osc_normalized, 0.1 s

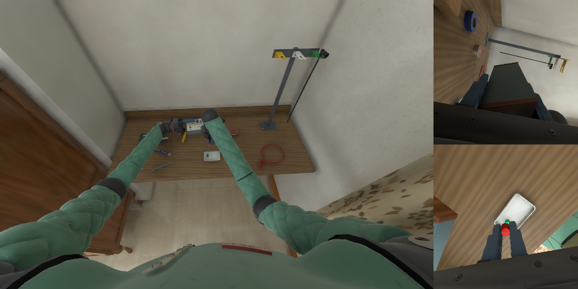R 768 -9 120, 0 0 -100, -66 -75 0, 14. L 913 99 133, 12 -99 0, -1 0 100, 58. Camera 164 -2 898, 60 -4 -80, -6 -100 0

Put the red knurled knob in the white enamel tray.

[-0.048, -0.022, -0.096, -0.003, 0.001, 0.103, 1.00, 0.000, 0.001, 0.000, 0.000, 0.000, 0.000, 0.12]
